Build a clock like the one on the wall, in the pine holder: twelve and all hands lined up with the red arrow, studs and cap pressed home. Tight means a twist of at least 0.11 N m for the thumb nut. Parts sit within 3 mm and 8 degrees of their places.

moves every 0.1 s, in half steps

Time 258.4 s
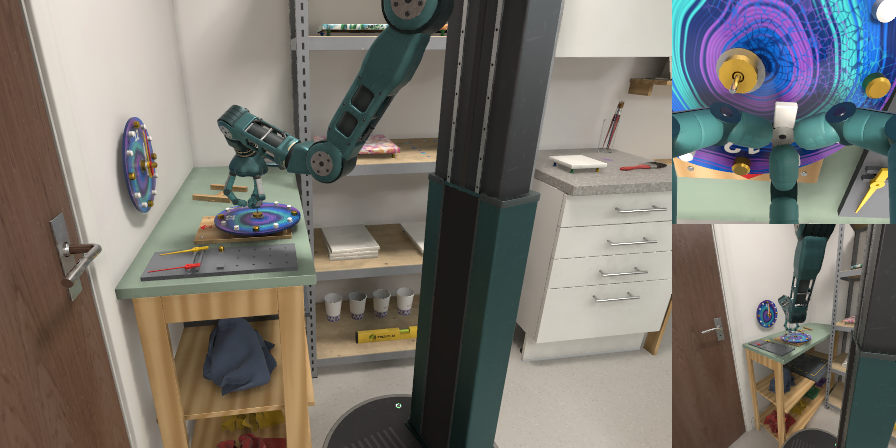C522 R444597526491600497472495404013t500483636i514508636m491505636e501554480

R521508541
R508516516
hold
hold
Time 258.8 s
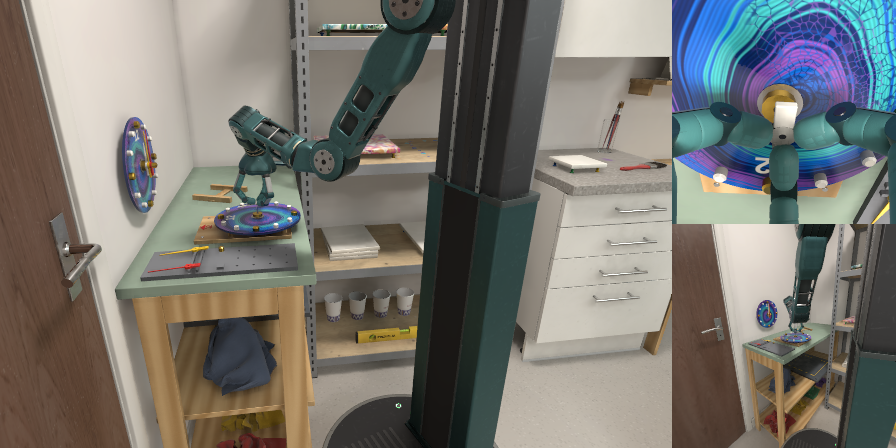C522 R447598531491600497472495404013t500483636i514508636m491505636e502554482

hold
R500500500
R500500500500498500500i497500499
hold
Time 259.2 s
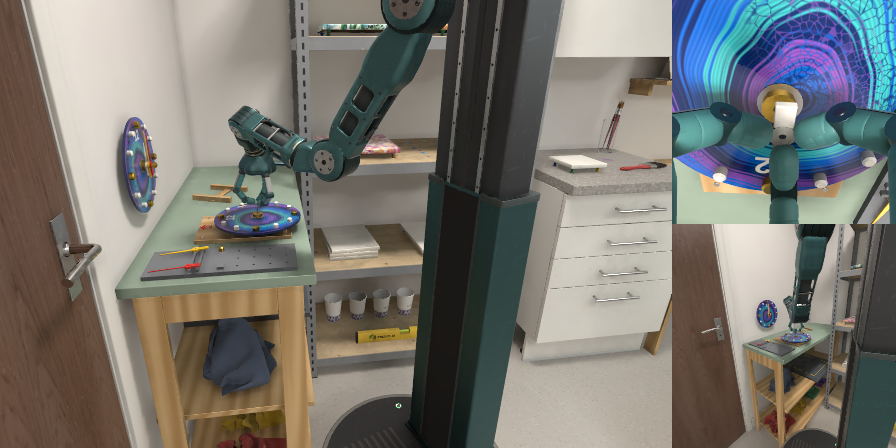C522 R447598531491600498472495404013t500483636i514508636m491505636e503554482

R498502503496498509500
R496504505489498517500i497500498m502499499
R498504503492498514500i497500498
R499504502i497500499
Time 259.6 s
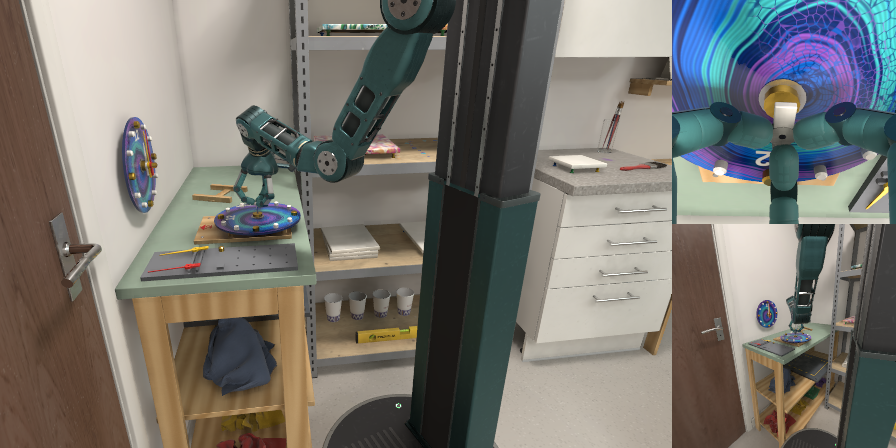C522 R446599532483598493475488404013t500483636i514508636m491505636e505555483

Ri497500499
Ri497500499
Rt500501499i497500498
Ri497500498
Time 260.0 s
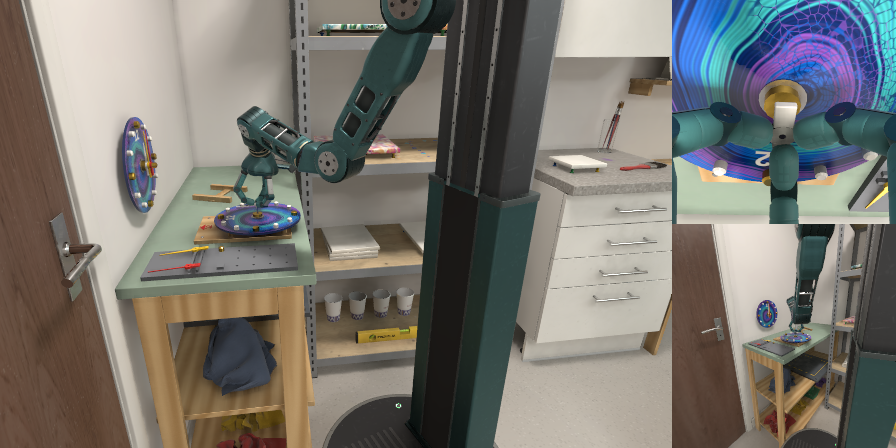C522 R446599532482598493475488404013t500483636i514508636m491505636e505555483

Ri497500498
R500504500498500499500t500501500i497500499
R501508498i497500499
R500506500
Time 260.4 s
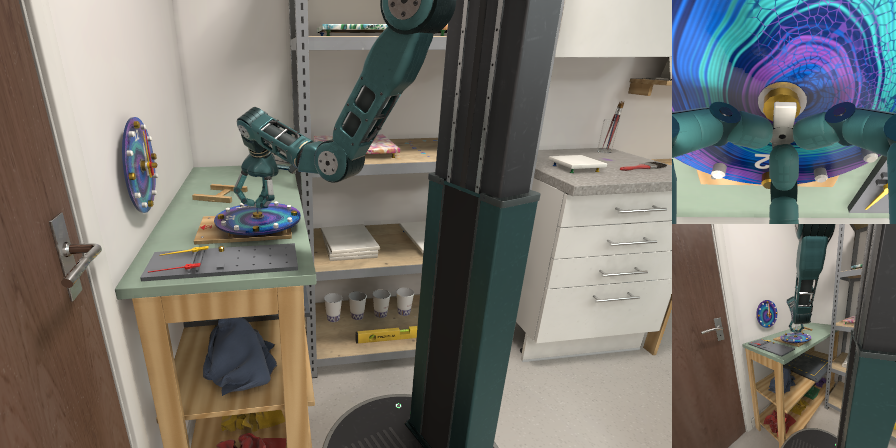C522 R446600532483598492475488404013t500483636i513508636m491505636e505555483

hold
hold
hold
hold
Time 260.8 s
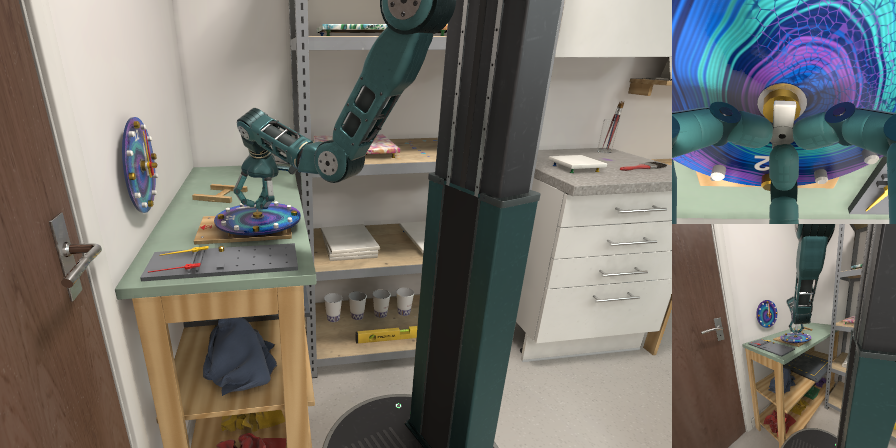C522 R446601532483598492475488404013t500483637i513508636m491505636e505555483

hold
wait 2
R500506500
R500512500
R500514500
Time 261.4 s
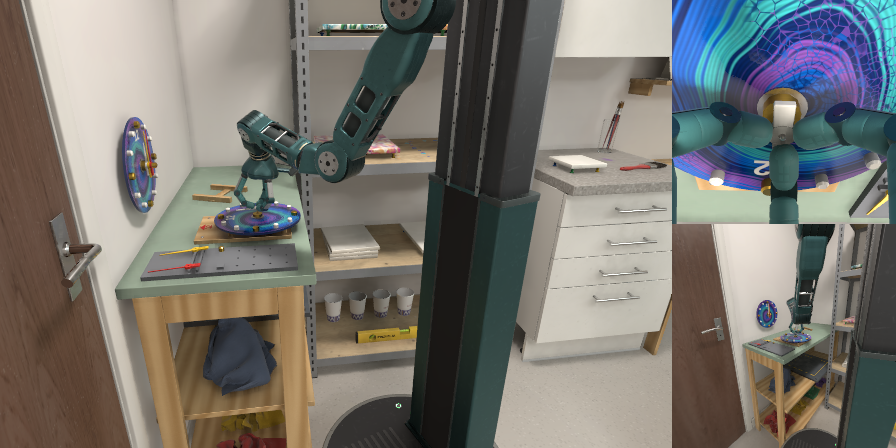C522 R446602532483598492475488404013t500483637i513508636m491505636e505555483

R500514500
R500514500
R500512500
hold
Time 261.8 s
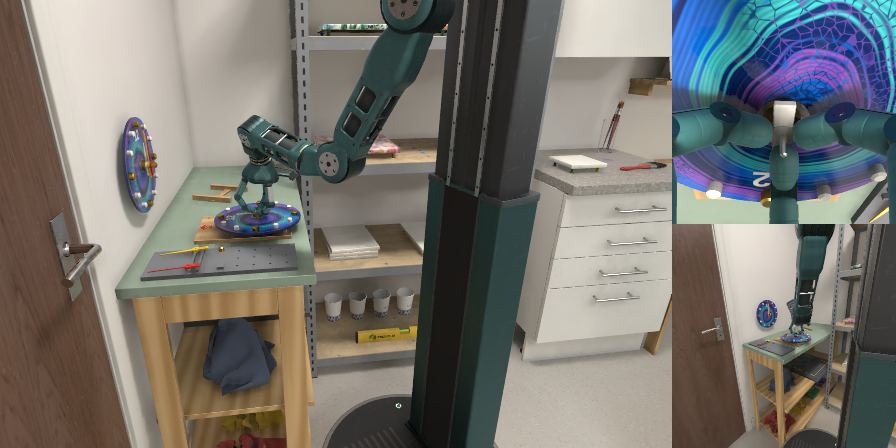C522 R446605532483598492475488404013t500483636i513508636m491505636e505555483

R500502500
hold
hold
Ri499500499m501500499
R500502500t500500501i499500500m501500500
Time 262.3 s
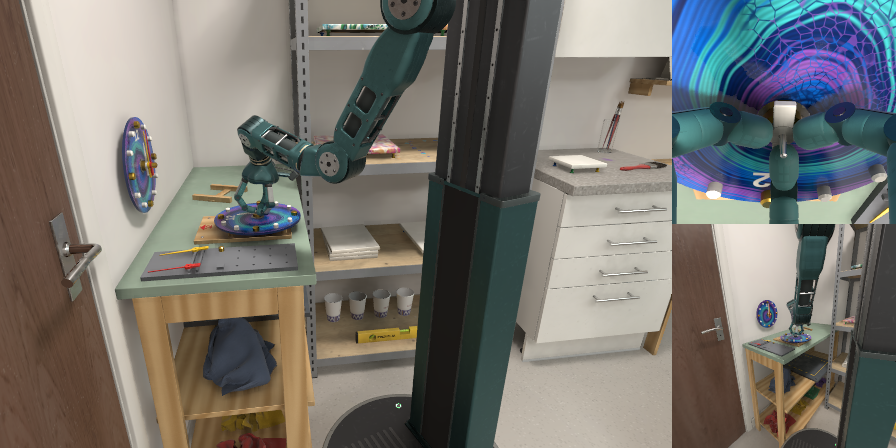C522 R446605532483598492475488404013t500483636i513508636m491505636e506555482

Rt500499500i501501500m499501500
Rt500498500i502501500m498501500
Rt500496500i503501500m497502500
Rt500496500i503502500m497502500
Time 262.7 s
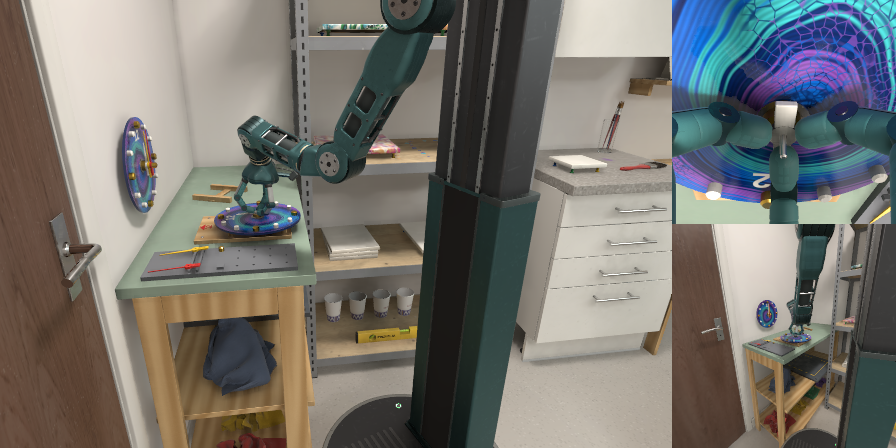C522 R446605532483598492475488404015t500482636i515509636m489506636e506555482

R500494500t500491501i506503500m491505500
R502484501t500491501
R500472500t500496501
R496468495t500501500
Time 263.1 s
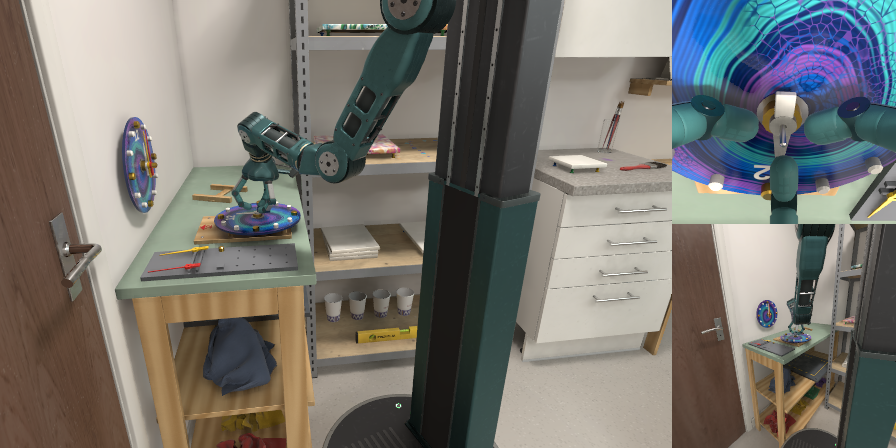C522 R446602532483598492475488404031t500473636i520512636m481511636e505555483

R479472469502500497500m498501501
R460478440503500492500t500502500
R448486420503502490500
R442494411503502490500
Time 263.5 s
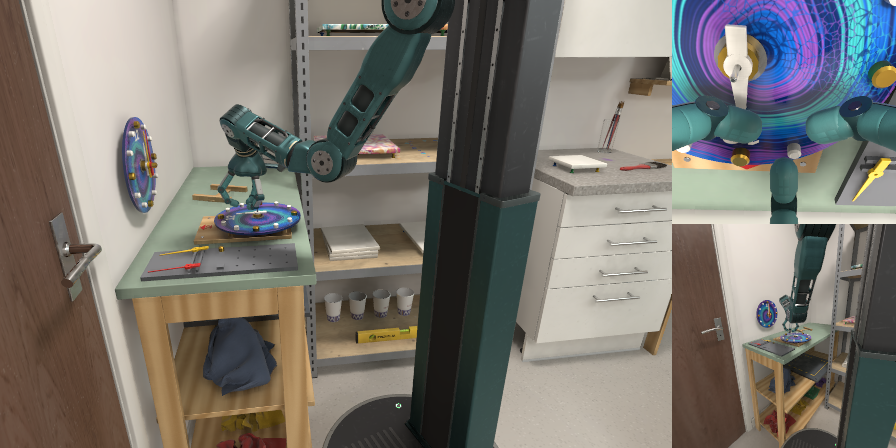C522 R439597521487599494474491404031t500476637i521512636m480512637e499553479

R440504407503500490500
R442512408503500490500
R444522409503502490500
R445530413504502491500
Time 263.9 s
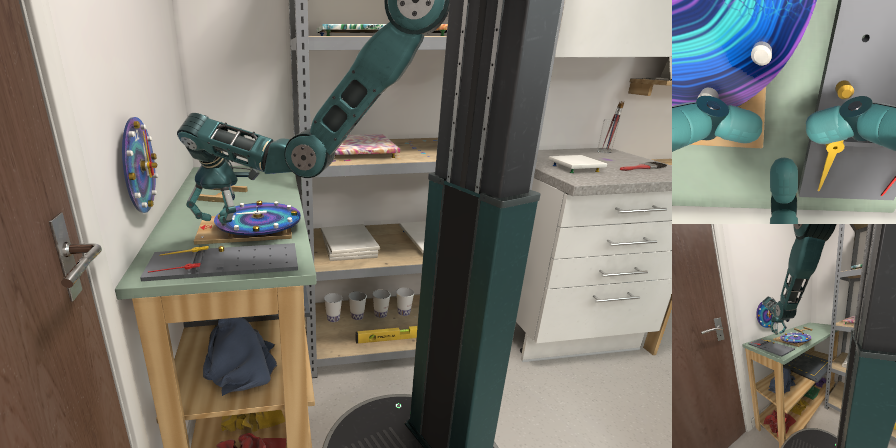C522 R426600500496600497472496404031t500476637i521512636m479512637e488548471

R449534421503500492500
R455536433502500494500
R473536457501500496500
R491530483
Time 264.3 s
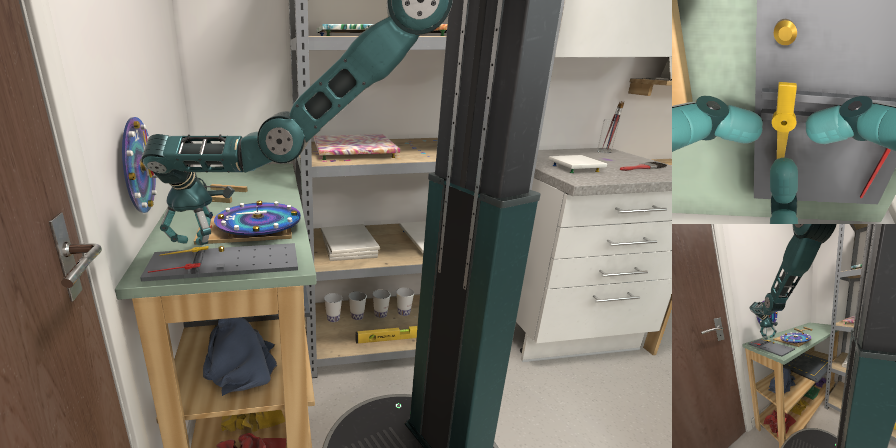C522 R417607486501600500472500404031t500476637i521512636m479512637e477538464

R500518497
hold
R500500500500500500500
R500500500
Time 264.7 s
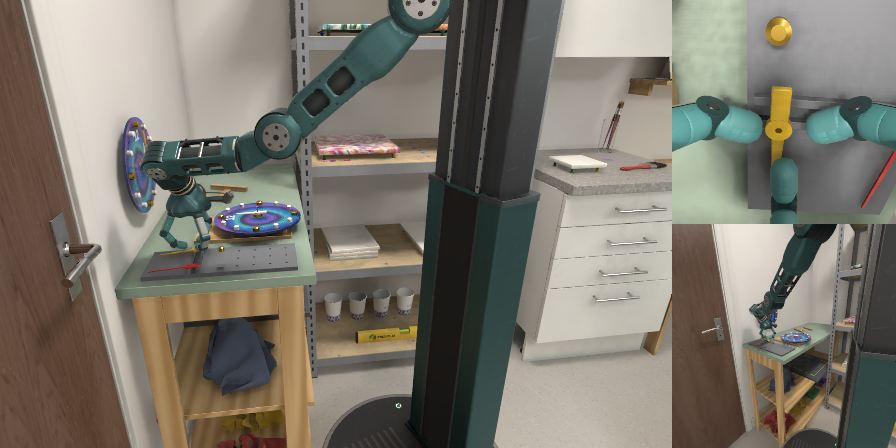C522 R417610486501600499472500404031t500476637i521512636m479512637e476537464

hold
Rt500503500i498499501m503498500
R500506503t500505500i496498501m504498500
R499510504
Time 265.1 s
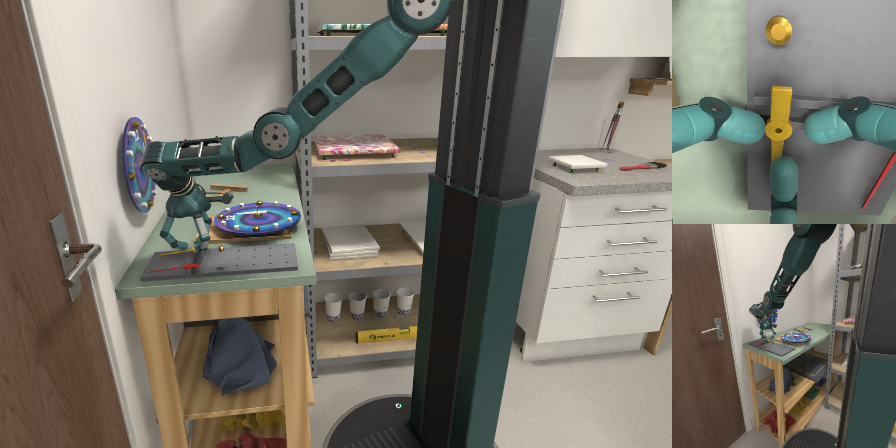C522 R417610486501600500472500404027t500479637i519511637m481511637e475537464

R498510503499502502500t500501499i498499498m503498498
R500510500t500501500i498499500m501499500
R500506500500500500500t500500499i497498498m503499498
Rt500501499
